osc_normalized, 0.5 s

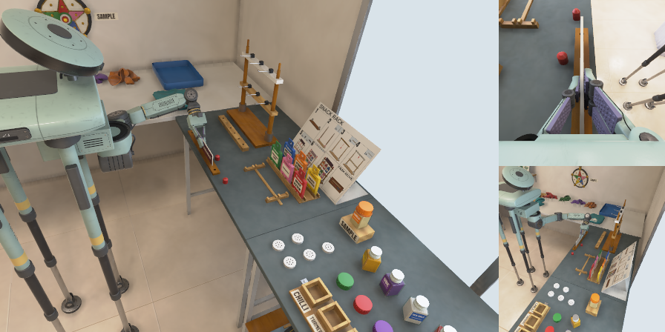R 635 222 850, 0 -76 -64, -100 0 1, 5. Base. Camera 200 -1020 1772, 39 68 -62, 90 -43 9

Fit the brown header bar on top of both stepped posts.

[-0.009, -0.018, 0.247, 0.000, 0.000, 0.000, 1.00, 0.000, 0.000, 0.000]
